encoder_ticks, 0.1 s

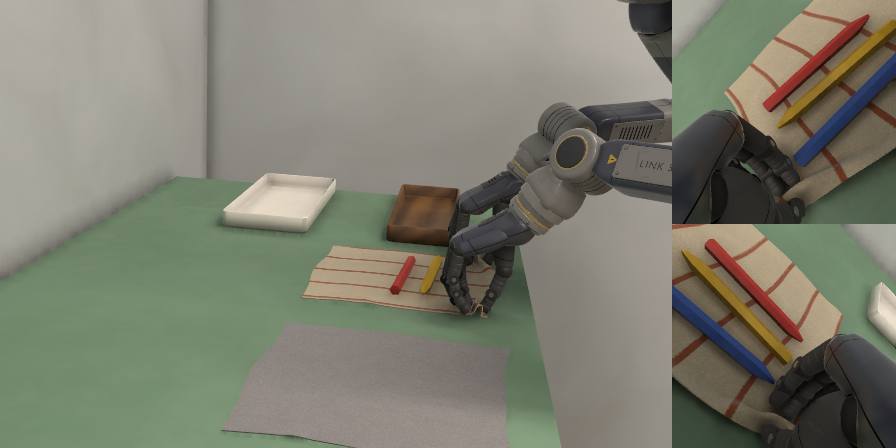R joints -21 -32 -10 118 -23 -51 30, 293 -98 796, 3 1 -100, 99 13 3, 13, tips 15 30 125, 21 60 125, 4 56 125, -13 60 121, -28 61 109. L joints -59 -33 14 118 -17 -56 42, 301 100 796, 2 0 -100, -98 22 -2, 9, tips 15 -33 125, 21 -57 126, 4 -56 125, -13 -54 122, -28 -58 109. Torso joints 621. Base. Camera 363 1134 1176, 12 -96 -27, -99 -14 5
1804,1679,1937,3394,1785,1465,2386,13,15,30,125,21,60,125,4,56,125,-13,60,121,-28,61,109,1379,1677,2208,3392,1852,1416,2528,9,15,-33,125,21,-57,126,4,-56,125,-13,-54,122,-28,-58,109,621,0,0,2048

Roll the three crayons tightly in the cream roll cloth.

1804,1687,1941,3387,1789,1465,2382,3,15,36,125,21,56,125,4,51,125,-13,56,121,-28,57,109,1378,1683,2213,3383,1854,1420,2524,0,15,-39,125,21,-51,126,4,-51,125,-13,-48,121,-28,-52,109,621,0,0,2048
